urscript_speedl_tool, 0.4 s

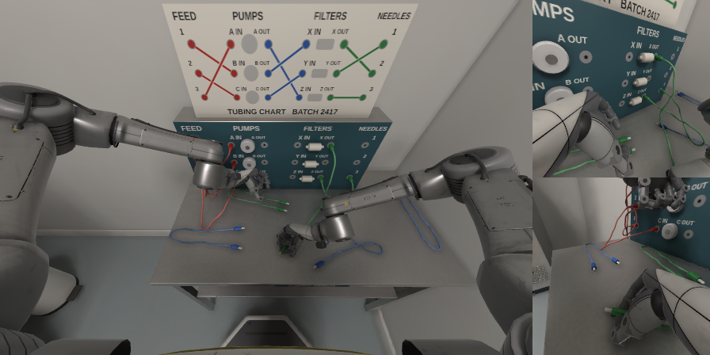R 65 682 269, -42 82 -39, -67 0 74, 0, tips 18 39 121, 19 63 123, 7 47 71, -11 45 63. L 1 519 422, 62 75 -22, -33 0 -94, 17, tips 16 -28 122, 17 -74 124, 7 -47 80, -11 -43 71. Base. Head 0 46. Camera 685, 0 72 69, 100 0 0

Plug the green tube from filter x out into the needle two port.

speedl(in_tool([0.032, -0.003, -0.050, -0.01, 0.06, 0.02]), a=5) # right
rq_move(255) # right
set_thumb([-0.004, -0.022, 0.012]) # right
set_index([-0.005, 0.019, 0.014]) # right
set_middle([0.000, 0.003, -0.007]) # right
set_ring([0.000, 0.003, -0.005]) # right
speedl(in_tool([0.000, 0.000, 0.000, 0.00, 0.00, 0.00]), a=5) # left
rq_move(214) # left
set_thumb([0.000, 0.000, 0.000]) # left
set_index([0.000, 0.000, 0.000]) # left
set_middle([0.000, 0.000, 0.000]) # left
set_ring([0.000, 0.000, 0.000]) # left
set_base([0.000, 0.000, 0.000])
set_head([0.00, 0.00])
